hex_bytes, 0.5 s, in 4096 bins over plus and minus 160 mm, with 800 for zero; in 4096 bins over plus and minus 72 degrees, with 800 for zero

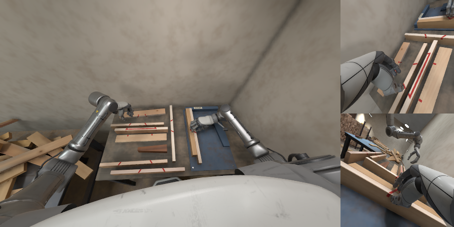R 179 737 376, -41 91 -10, -91 -41 -4, 24, tips 15 29 135, 26 70 135, 6 70 135, -12 72 132. L -289 645 429, -1 98 -20, -50 -18 -85, 33, tips 15 -26 134, 25 -75 135, 7 -75 136, -11 -76 131. Base. Head -10 54. Camera 803, 0 81 58, 100 0 0

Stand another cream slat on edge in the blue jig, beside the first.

81F83963D94A801814C767FC7F57FA7F480180080080E8018007F27F45832CA96E92D8524AF70C7EA86F80080078C80080078D8007FF797801800800800800800
